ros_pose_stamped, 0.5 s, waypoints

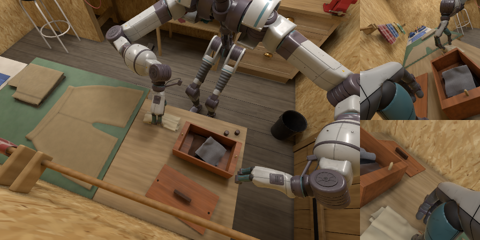R 650 7 868, 1 0 -100, 93 37 1, 34, tips 22 31 153, 30 85 154, 6 85 154. L 709 520 988, 6 -16 -99, -39 90 -17, 44, tips 21 -26 153, 30 -90 155, 6 -90 154. Camera 974 356 1690, -40 -27 -88, -59 81 2
right_pose: {position: {x: 0.6501, y: 0.0073, z: 0.8682}, orientation: {x: 0.562, y: 0.827, z: 0.002, w: 0.003}}
right_gripper: {position: 0.0337}
right_thumb: {thumb_x: 0.0215, thumb_y: 0.0311, thumb_z: 0.1529}
right_index: {index_x: 0.0300, index_y: 0.0852, index_z: 0.1545}
right_middle: {middle_x: 0.0062, middle_y: 0.0851, middle_z: 0.1542}
left_pose: {position: {x: 0.7089, y: 0.5199, z: 0.9883}, orientation: {x: -0.203, y: 0.975, z: -0.084, w: 0.011}}
left_gripper: {position: 0.0442}
left_thumb: {thumb_x: 0.0214, thumb_y: -0.0256, thumb_z: 0.1530}
left_index: {index_x: 0.0298, index_y: -0.0900, index_z: 0.1546}
left_middle: {middle_x: 0.0056, middle_y: -0.0904, middle_z: 0.1542}

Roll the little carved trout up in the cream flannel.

right_pose: {position: {x: 0.6445, y: 0.0027, z: 0.8577}, orientation: {x: 0.561, y: 0.827, z: -0.016, w: -0.011}}
right_gripper: {position: 0.0577}
right_thumb: {thumb_x: 0.0215, thumb_y: 0.0184, thumb_z: 0.1529}
right_index: {index_x: 0.0301, index_y: 0.0971, index_z: 0.1545}
right_middle: {middle_x: 0.0061, middle_y: 0.0970, middle_z: 0.1542}
left_pose: {position: {x: 0.7090, y: 0.5199, z: 0.9885}, orientation: {x: -0.203, y: 0.975, z: -0.084, w: 0.011}}
left_gripper: {position: 0.0441}
left_thumb: {thumb_x: 0.0213, thumb_y: -0.0257, thumb_z: 0.1530}
left_index: {index_x: 0.0298, index_y: -0.0899, index_z: 0.1546}
left_middle: {middle_x: 0.0055, middle_y: -0.0908, middle_z: 0.1538}
